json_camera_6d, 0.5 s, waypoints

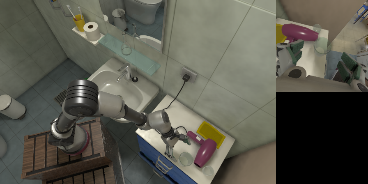R 229 319 923, 51 76 39, -71 64 -31, 108. Camera 1112, -5 -49 -87
{"arm": {"position": [0.229, 0.319, 0.923], "rotation": [0.488, 0.117, -0.865, -0.706, 0.636, -0.312], "gripper": 0.108}}

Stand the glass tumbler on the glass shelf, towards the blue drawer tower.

{"arm": {"position": [0.269, 0.388, 0.975], "rotation": [0.487, 0.116, -0.865, -0.706, 0.636, -0.313], "gripper": 0.108}}
